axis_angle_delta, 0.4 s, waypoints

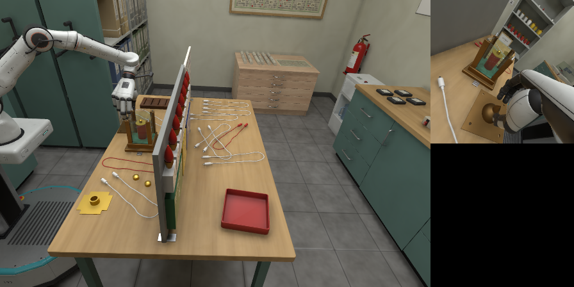R 596 224 74, -3 -7 -100, -7 -100 7, 40, tips 21 36 176, 33 97 178, 9 97 178, -14 58 93, -30 55 84. Base. Camera 993 -990 753, 5 82 -57, 100 -2 6

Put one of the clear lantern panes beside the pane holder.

position: 2.7 -2.9 8.5; rotation: -0.24 0.58 -0.78 0.1; gripper: 3.1; thumb: 0.0 0.4 0.0; index: 0.0 -0.5 0.0; middle: 0.0 -0.5 0.0; ring: 0.0 0.0 0.0; little: 0.0 0.0 0.0
base: 0.0 0.0 0.0
